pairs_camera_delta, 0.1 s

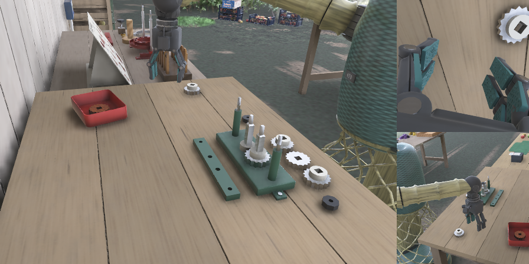R -101 -184 978, -5 86 50, 99 12 -11, 76. Base. Camera 418, 4 -86 -50

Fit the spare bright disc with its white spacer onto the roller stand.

position x=+44 y=-13 z=+29 rotation rx=-0.4 ry=+7.7 rz=+3.6 | base forward=+0 left=+0 turn_left=+0.0
